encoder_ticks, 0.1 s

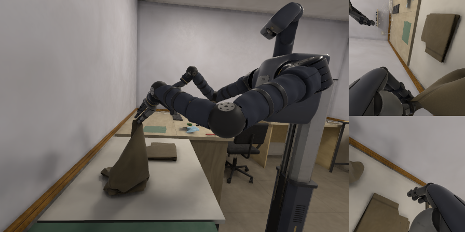R joints 50 48 -31 115 48 -97 40, 546 -262 416, 0 0 -100, 100 0 0, 96, tips 15 -12 123, 21 106 124, 4 106 125, -13 107 122, -28 104 102. L joints 62 29 -60 85 69 -49 -61, 671 54 344, 65 -2 -76, 4 100 0, 0, tips 16 -36 125, 20 -50 126, 5 -49 126, -12 -47 122, -28 -88 110. Torso joints 877. Base. Camera 430 800 532, 10 -98 -20, -99 -11 6
2621,2593,1690,3359,2593,948,2498,96,15,-12,123,21,106,124,4,106,125,-13,107,122,-28,104,102,2750,2383,1368,3019,2828,1488,1353,0,16,-36,125,20,-50,126,5,-49,126,-12,-47,122,-28,-88,110,877,0,0,2048

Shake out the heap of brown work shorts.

2621,2593,1690,3360,2592,948,2499,96,15,-12,123,21,106,124,4,106,125,-13,107,122,-28,104,102,2710,2398,1359,3066,2790,1507,1391,0,20,-73,106,19,-30,116,5,-37,120,-12,-48,122,-28,-88,110,877,0,0,2048
